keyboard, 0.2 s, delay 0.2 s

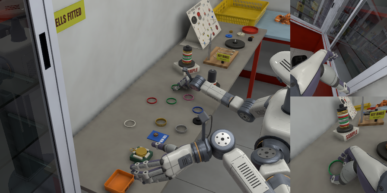R 189 1114 1831, -68 66 32, 41 -1 91, 37, tips 16 9 125, 15 79 125, 6 44 68, -10 41 61, -22 40 55. L -4 695 753, -82 31 47, 50 0 87, 96, tips 15 12 123, 21 -106 124, 4 -106 125, -13 -107 122, -28 -104 102. Base. Camera 1127, 0 54 84, 100 1 0

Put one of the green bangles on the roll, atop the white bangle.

R> d10 r23 x15 thumb 1 -1 0
